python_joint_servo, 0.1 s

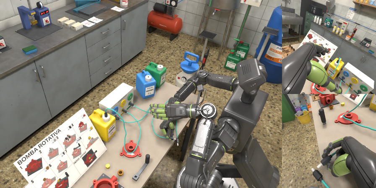R joints 76 8 -97 91 103 -35 26, 317 200 23, -62 29 -73, 50 86 -8, 0, tips 8 39 121, 30 54 123, 7 45 63, -10 43 56, -22 42 51. L joints 30 87 37 144 76 -100 118, 336 341 405, 79 -33 -52, -48 -86 -18, 96, tips 15 12 123, 21 -106 124, 4 -106 125, -13 -107 122, -28 -104 102. Torso joints 350. Base. Camera -10 1070 1180, 41 -63 -66, -82 -57 4
right.servo_j([1.334, 0.132, -1.690, 1.581, 1.797, -0.616, 0.459])
right.gripper.move(0.000)
right.move_thumb(0.008, 0.039, 0.121)
right.move_index(0.030, 0.054, 0.123)
right.move_middle(0.007, 0.045, 0.063)
right.move_ring(-0.010, 0.043, 0.056)
right.move_little(-0.022, 0.042, 0.051)
left.servo_j([0.519, 1.523, 0.646, 2.506, 1.322, -1.749, 2.052])
left.gripper.move(0.096)
left.move_thumb(0.015, 0.012, 0.123)
left.move_index(0.021, -0.106, 0.124)
left.move_middle(0.004, -0.106, 0.125)
left.move_ring(-0.013, -0.107, 0.122)
left.move_little(-0.028, -0.104, 0.102)
torso.move(0.350)
base.move(0.000, 0.000, 0.000)

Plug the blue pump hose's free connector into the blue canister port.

right.servo_j([1.376, 0.145, -1.674, 1.569, 1.836, -0.647, 0.402])
right.move_thumb(0.016, 0.044, 0.121)
right.move_index(0.018, 0.053, 0.123)
left.servo_j([0.518, 1.515, 0.646, 2.511, 1.317, -1.754, 2.051])
torso.move(0.351)
